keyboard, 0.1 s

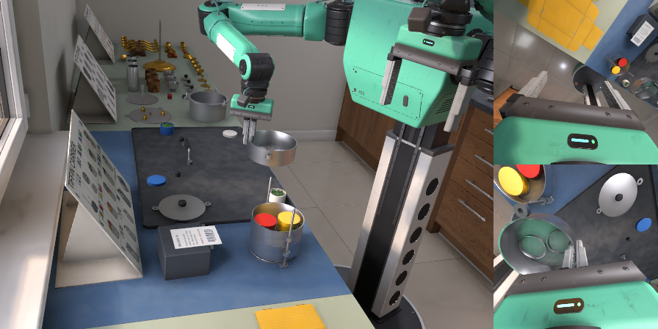R 57 509 1147, 0 100 1, -99 0 14, 3. L 294 217 668, 0 100 0, -60 0 80, 110. Base. Camera 1504, 5 46 89, 99 -10 0

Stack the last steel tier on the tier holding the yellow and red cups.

R> d3 r2 s23 q3 x3
